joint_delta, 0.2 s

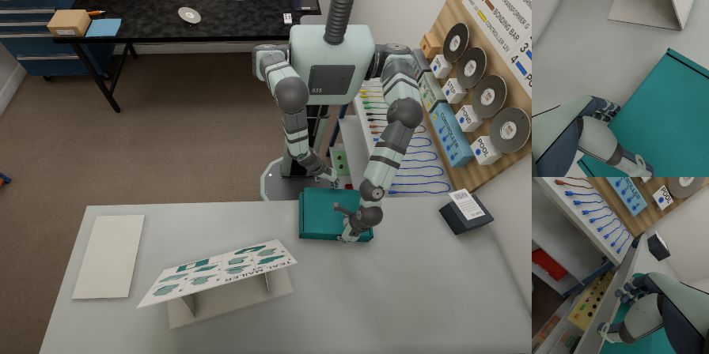R joints 117 -10 14 118 -27 15 -74, 349 20 911, 2 0 -100, 11 99 0, 44, tips 13 11 104, 18 68 106, 3 68 105, -12 71 103. L joints 105 -8 23 56 24 -49 -10, 545 51 949, -64 0 -76, -76 12 64, 81, tips 13 11 103, 18 -89 104, 3 -90 105, -11 -90 102. Torso joints 831. Base. Camera 886 -222 1874, -50 0 -86, 0 100 0

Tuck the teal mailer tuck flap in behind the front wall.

R532506513533499472526499t501501500i500500500m500499500r499501500 L502501501504501502500500t500499500i500501500m500501500 B500500500
